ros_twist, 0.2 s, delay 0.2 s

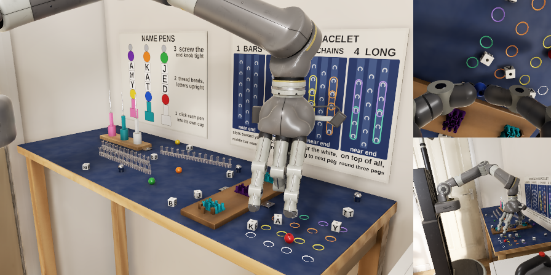R 475 -431 56, -4 -2 -100, -97 -24 4, 7, tips 0 -18 157, 30 103 172, 0 12 159, -30 103 172. Base. Camera -156 -706 336, 78 57 -26, 59 -81 0

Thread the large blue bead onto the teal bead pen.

twist: {linear: {x: 0.076, y: 0.260, z: 0.087}, angular: {x: 0.01, y: 0.02, z: 0.07}}
gripper: {position: 0.000}
thumb: {thumb_x: 0.000, thumb_y: 0.000, thumb_z: 0.000}
index: {index_x: 0.000, index_y: 0.000, index_z: 0.000}
middle: {middle_x: 0.000, middle_y: 0.000, middle_z: 0.000}
ring: {ring_x: 0.000, ring_y: 0.000, ring_z: 0.000}
cmd_vel: {linear: {x: 0.000, y: 0.000}, angular: {z: 0.00}}
